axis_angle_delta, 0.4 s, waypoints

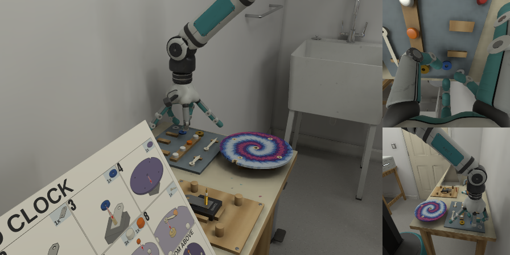R 729 28 31, -1 0 -100, 67 -74 0, 34, tips 0 -25 133, 113 -36 129, 14 20 133, -15 20 132, -112 -37 130. Base. Camera 192 906 524, 45 -78 -43, -86 -50 1

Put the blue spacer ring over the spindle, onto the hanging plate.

position: 0.0 0.0 -2.3; gripper: 3.4; thumb: 0.0 0.0 0.0; index: 0.1 0.0 -0.1; middle: 0.0 0.0 0.0; ring: 0.0 0.0 0.0; little: -0.2 -0.1 -0.2
base: 0.0 0.0 0.0
